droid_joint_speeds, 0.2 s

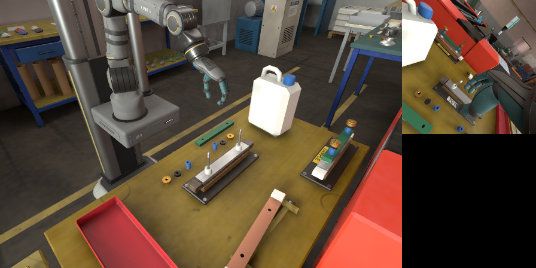R joints 27 -6 31 106 2 42 4, 488 51 189, 0 3 -100, 100 0 0, 35, tips 13 15 104, 20 63 105, 6 63 105. Torso joints 366. Base. Camera 871 -406 497, -56 58 -59, 72 69 0

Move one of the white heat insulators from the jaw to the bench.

[0.14, 0.62, -0.22, -0.76, 0.03, 0.23, -0.45, 0.56, 0.000, 0.000, 0.000, 0.000, 0.000, 0.000, 0.000, 0.000, 0.000, 0.000, 0.000, 0.000, 0.00]
